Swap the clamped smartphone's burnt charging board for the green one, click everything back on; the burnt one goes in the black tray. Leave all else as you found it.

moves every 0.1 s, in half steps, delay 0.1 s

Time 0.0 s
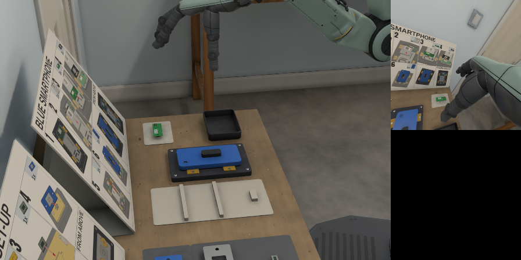C532 R491632537471595489412478542115t519487648i527625649m505626650r484626645e603633558

hold
Rm500498500
Ri497500500m500477498r500488501
Ri495500500m501448482r500451492
Ri493500499m502436455r502430465
Rm502454450r503441438
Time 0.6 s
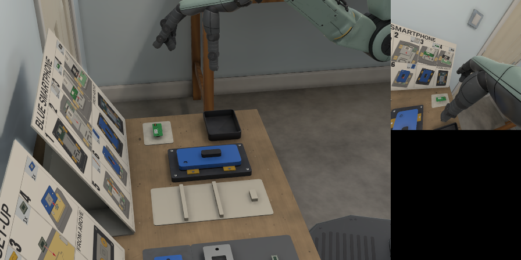C532 R491632537471595489412478542098t519487648i523624649m506585640r483592643e603633558

Rm502480465r504473445
hold
Rm500498492r500500491
Rm500500494
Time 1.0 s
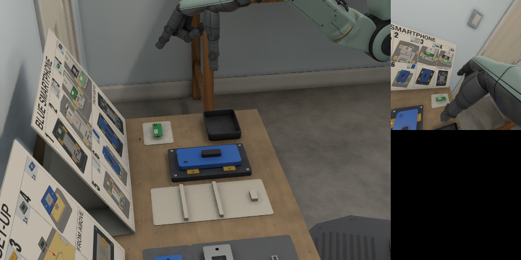C532 R491632537471595489412478542080t520487647i520621650m508552595r487549581e603633558

B495500500
B484500500
B471500500
B464500500
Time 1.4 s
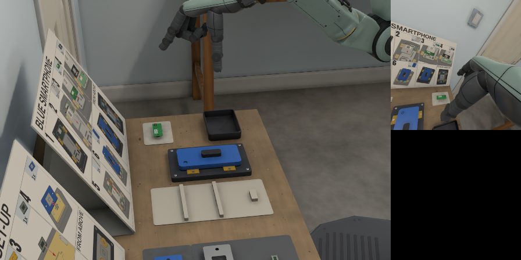C532 R494633536472595489412479542080t520487647i520621650m508553590r487549580e606633557

B465500500
B475500500
hold
hold
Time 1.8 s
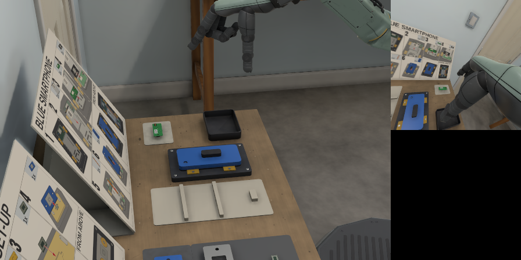C532 R509631533471595489412478542080t520487647i520621650m508553590r487549580e620633555

hold
hold
hold
R503502495498506501500t500502500i500499500
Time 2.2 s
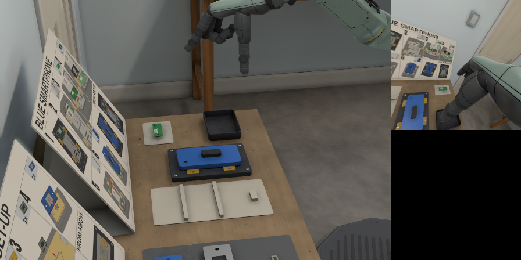C532 R508632533471595489412478542080t520487647i520621650m508553590r487549580e620633555

R495510491497512500500t500505501i500495500
R493518485494520500500t500508501i500493500
R495524478493528498500t500510501i500494499
R498526476492532499500t500511500
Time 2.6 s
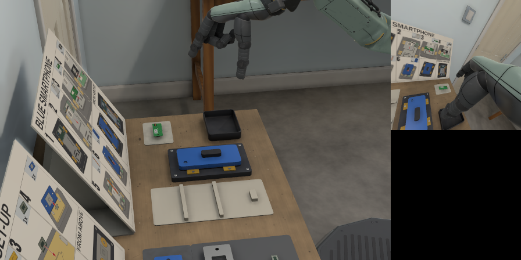C532 R507635531470595489418480553069t520494649i520612652m508553590r487549580e619633554

R498526476492532499500t500511500i500495499
R495526475492532499500t500510500i500493500
R492526475490532498500t500509498i500491495
R493528477492532496500t500510492i500490490
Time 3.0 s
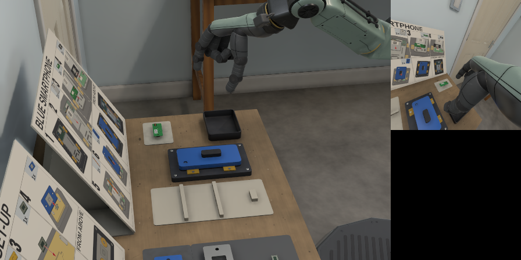C532 R506641526467594491434484573052t520507649i520604650m508553590r487549580e615633550

R493526477493534498500t501511485i501490485
R495526475492534499500t502510482i502491485
R495526475490532498500t502508488i502491491
R495526475490532498500t501508494i501491496
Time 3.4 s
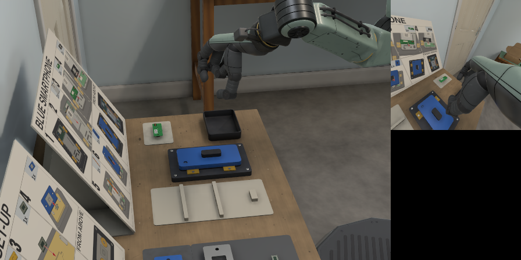C532 R504647520466594493455490589030t522521632i522589632m508553590r487549580e608631544

R493526477493532498500t500507498i501492499
R493526477493530498500t500504500i500499499
R495524478490530498500t500502499i501495498m500500498r500500498
R496518483493524498500t500499500i500499500m500500499r500499500
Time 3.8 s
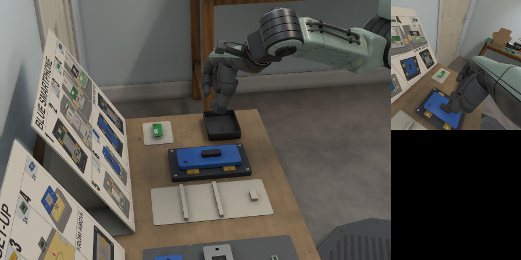C532 R503653515465594495478497597020t522529629i523583630m508553590r487549580e601628538

R498512488496514498500t500502500m500500501r500500501
R500506494t500503500i500497500m500500501r500500501
Rt501512497i502489496m500500497r500501497
R500500500500500500500t500501500i500501500m500499500r500500499
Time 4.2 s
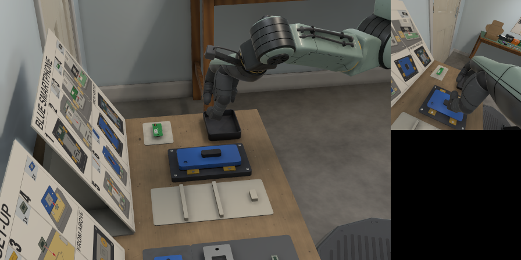C532 R503655513466594496487500599015t522531628i523579630m508553589r487548580e597627535

Rt500499501i499504501m500500501r500500501
hold
Rr500500501
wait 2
R501504492
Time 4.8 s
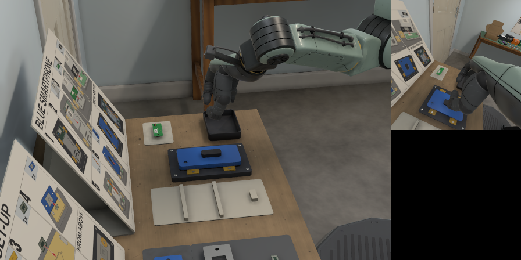C532 R503655513466594496488500599015t522532629i523580630m508552590r487549580e597627535

R501508483499500498500
R501514486
R500524494
R499534498
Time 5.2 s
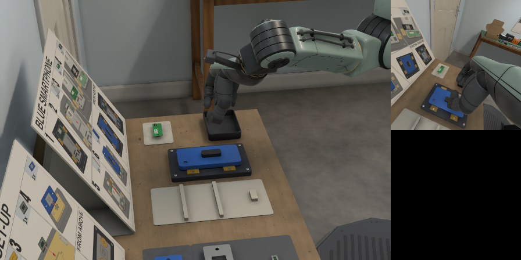C532 R503657511466594496487500599015t522532629i523580630m508552590r487549580e596626534

R500540500
R501544502
R500548500
R500550500
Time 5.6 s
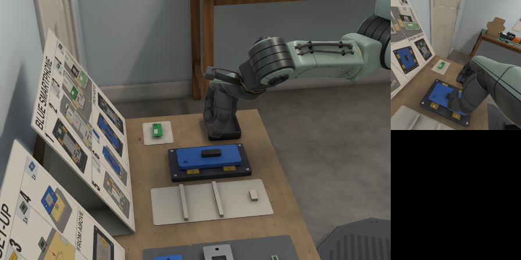C532 R503666510466594496488500599015t522532629i523580630m508552590r487549580e598627534

R500548500
R500544500
R500542500
R503534500
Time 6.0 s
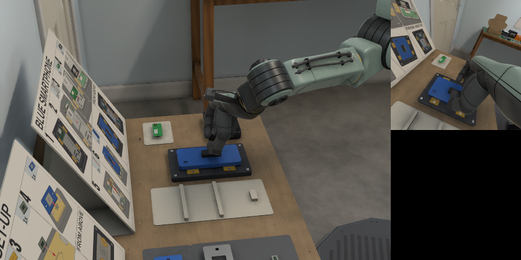C532 R503677510466594496488500599015t522532629i523580630m508552590r487549580e598627535

R503526500
R500518500
R500510500
R500504500
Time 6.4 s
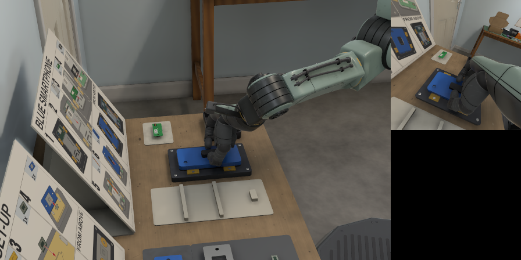C532 R503683510466594496488500599015t522532629i523580630m508552590r487549580e598627535

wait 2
Rt500503500i501497500
Rt500505500i501496500
Ri501496500
Ri500496500
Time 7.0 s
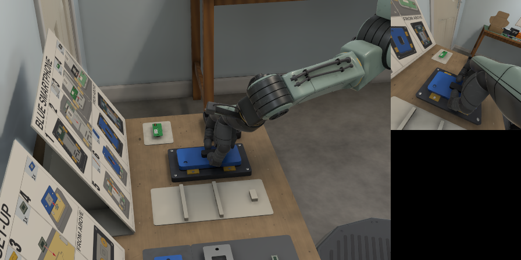C532 R503683510466594495487501599012t523534628i524578630m508552590r487549580e598627535

Ri500496500
Ri500496500
Rt499502500i500496500
Rt499503500i500496500
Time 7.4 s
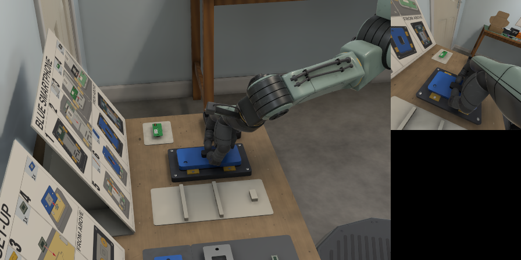C532 R503683510466594495487501599007t523537628i524573630m508552590r487549580e598627535

Rt499499500i500500501
Rt500504499i501496498m500500498r500500498
Rt501509496i502491495m500499496r500500496
Rt501513494i502488493
Rt501512495i502489494m500500496r500500496
Rt501513495i502487494m500500496r500500497
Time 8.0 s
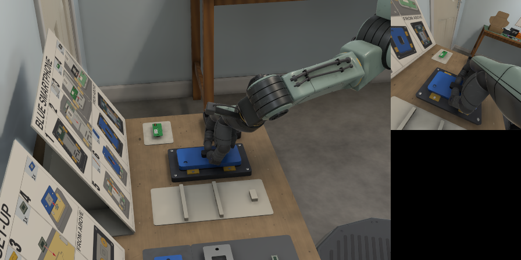C532 R503683510466594495487500599003t523539628i524571630m508552586r487549576e598627535

Rm500500496r500500497
Rm500500496r500500497
Rm500500496r500501497
R500502500
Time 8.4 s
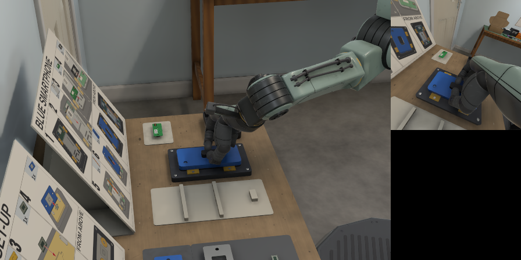C532 R503683510466594495487500599003t523539628i524571630m508552581r487549573e598627535

R500498500m500501497r500501497
R500496500
R500494500t501512495i502489494m500501498r500501498
R500492500t501507497i502493496m500501498r500501498
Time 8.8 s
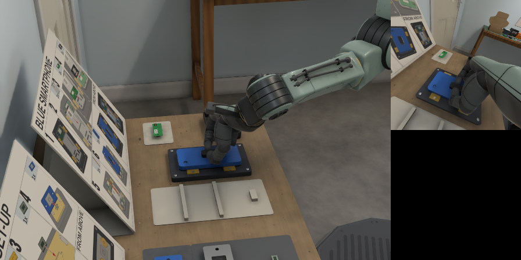C532 R503683510466594496488500599004t523539628i524570631m508553577r487550569e598627535

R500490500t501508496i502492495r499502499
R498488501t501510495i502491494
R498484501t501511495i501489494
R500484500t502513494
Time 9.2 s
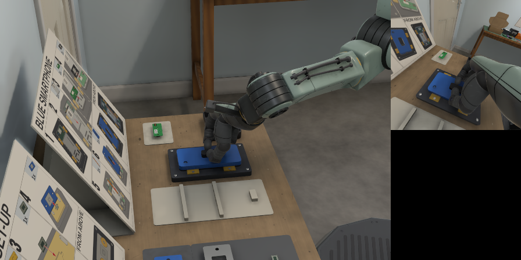C532 R503682510466594495487500599004t522539629i525570631m508554576r486552567e598627535

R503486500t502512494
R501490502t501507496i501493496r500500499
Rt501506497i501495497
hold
